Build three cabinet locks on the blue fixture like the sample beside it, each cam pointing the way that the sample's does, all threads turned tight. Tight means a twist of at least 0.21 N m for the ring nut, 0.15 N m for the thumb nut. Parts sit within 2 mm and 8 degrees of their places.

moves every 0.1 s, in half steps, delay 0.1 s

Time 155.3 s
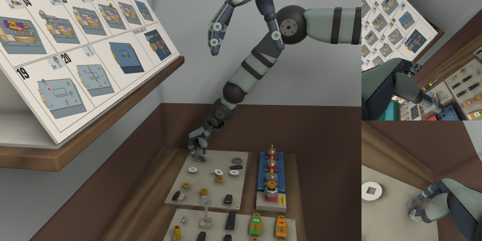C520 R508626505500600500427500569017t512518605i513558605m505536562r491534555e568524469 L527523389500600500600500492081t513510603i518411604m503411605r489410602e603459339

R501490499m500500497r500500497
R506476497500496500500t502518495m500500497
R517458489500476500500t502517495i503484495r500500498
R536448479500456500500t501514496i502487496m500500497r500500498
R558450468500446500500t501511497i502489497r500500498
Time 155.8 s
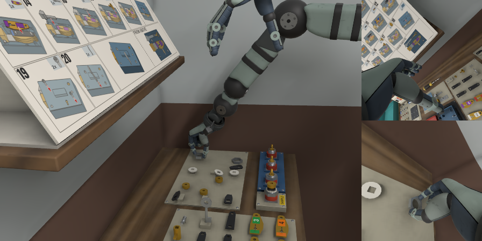C520 R510622505500600500422500563014t513520604i512557605m505536557r491534552e569518470 L526523389500600500600500492081t513510603i518411604m503411605r489410602e603459339

R577458458500444500500t501510498m500500497r500501498
R585470455500444500500t501512497i502488497r500501498
R588478455500444500500t501515497i502485496m500501498r500501498
R589486454500444500500t502516496r500501498
R591490453499442499500m500501499
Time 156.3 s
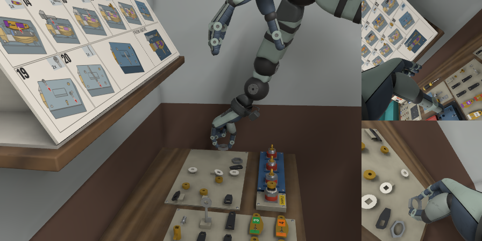C520 R530612495500600501401500517015t512520604i513557605m505537554r491535549e578501475 L527522389500600500600500492081t513510603i518411604m503411605r489410602e603459339

R589494454499442499500t501515496r500501499
R591498453499442499500t501513497i501487497r500501499
R589504454500442500500t501512497i501488497
R581510460500446500500t501511497i502489497
R553524474499464499500t501509498i502490497
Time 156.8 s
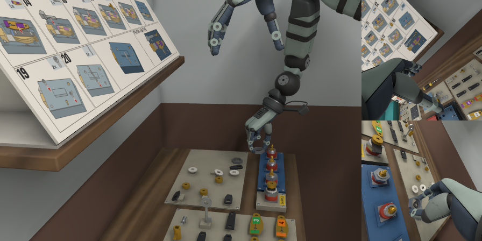C520 R554611483500600501407500464015t513520604i512557605m505538553r491536547e584499482 L527523389500600500600500492081t513510603i518411604m503411605r489410602e602459339

R523532489499484499500t500508499i501492498
R506522497t501510498i501491498
Rt501516496i502486496r500500501
Ri502485496
hold
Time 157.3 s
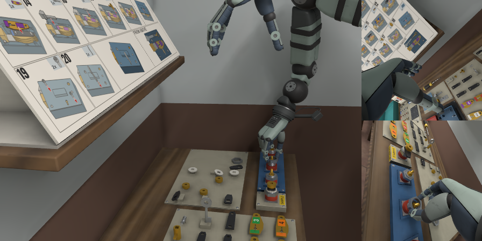C520 R561616480500600500414500448016t512520604i513557605m505538553r491536547e583505485 L526523389500600500600500492081t513510603i518411604m503411605r489410602e602459339

hold
Rt501514497i502486496r500500499
R499498499t501513497i502487497
Rt501512497i502488497
Rt501511497i501489497
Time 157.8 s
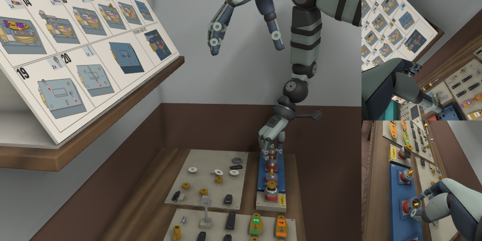C520 R561616480500600500414500449015t512520604i513557605m505538553r491536547e583505485 L527523389500600500600500492081t513510603i518411604m503411605r489410602e602459339

Rt501510498i501490497
hold
Rt501511498i502489497
Rt501515496i502486496
R501498501497500503500t502517496i503484496
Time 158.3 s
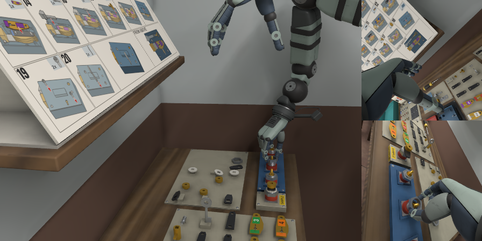C520 R561616480500600500414500449016t512519604i512557605m505538553r491536547e583505485 L527523389500600500600500492081t513510603i518411604m503411605r489410602e602459339

R503500503
R504506501
R503508497t501515496i501485495
R500508497t501512497i501488496
R501506499t501510498i501490497
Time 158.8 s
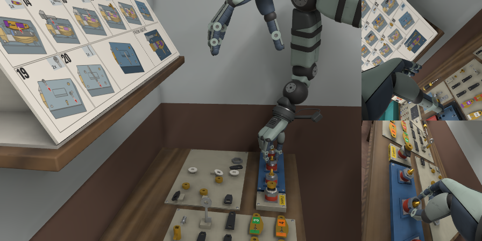C520 R561617480499600498414498449015t512520604i513557606m505538553r491536547e584507487 L527523389500600500600500492081t513510603i518411604m503411605r489410602e602459339

R501502499t501509498i502491498
Rt501512497i502489497
Rt501516496i502485496
Rt501518496i502483495
R503500497500524500500t501519495i502482494
R503502497500566500500
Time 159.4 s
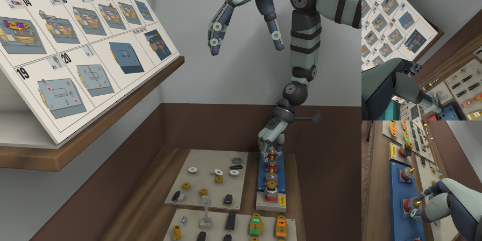C520 R561618480499600498413498450015t512520604i513557605m505538553r491536547e584508487 L527523389500600500600500492081t513510603i518411604m503411605r489410602e602459339

R504502499500592500500t502518495i502484495
R504502499500590500500t503516496i502485496
R504502499500584500500t503515497i502486497
R504502499500572500500t503514497i502487497
R503502497501560499500t503513497
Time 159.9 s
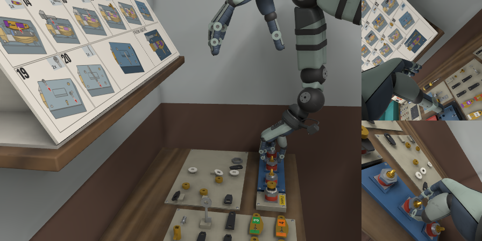C520 R561619480498600498403498525015t511520604i512557605m505538553r491536547e583504484 L527523389500600500600500492081t513510603i518411604m503411605r489410602e602459339

R503502497501554499500t503510498i502489497
R503502497501552501500t503507499i501492498
R503502497500554500500t503506499i501493498r500500501
R503502497500554500500t503507499i501492498m500500501
R503500497500556500500t503510498i502488497
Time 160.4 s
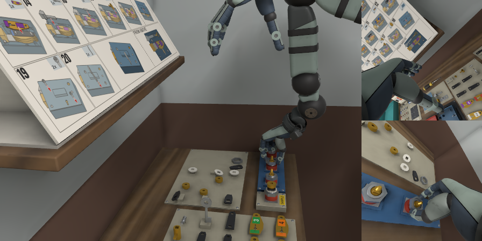C520 R561619481498600500427499569016t511520604i512558605m505538553r491536547e573503468 L527523389500600500600500492081t513510603i518411604m503411605r489410602e602459339

R503500497501560501500t503516496i502483495
R503502497501578499500t503518495i503481494
R503502497501598499500m500500499
R503500497500608500500r500500499
R501500496500610500500
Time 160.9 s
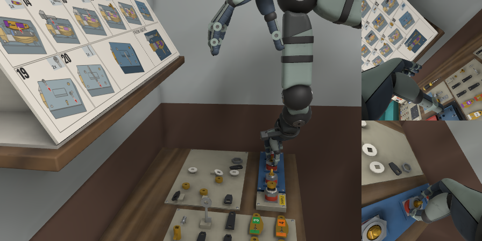C520 R561619481498600502491498600015t512520604i512557605m505537553r491536547e567506456 L527523389500600500600500492081t513510603i518411604m503411605r489410602e602459339

R501502496501610499500
R501500496500610500500
R501500496500610500500
R501502496500610500500
R501500496500610500500
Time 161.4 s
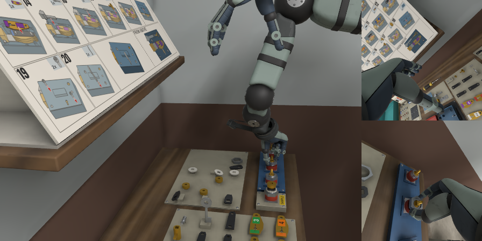C520 R561619480500600503581498559015t512521604i513557605m505537553r491536547e568511461 L527523389500600500600500492081t513510603i518411604m503411605r489410602e602459339

R500500497500608500500
R500502497500610500500
R501500499499604501500t501514497i502485496
R501500499499570501500t501506499i501494499
R501500499500530500500t500499500i500501500
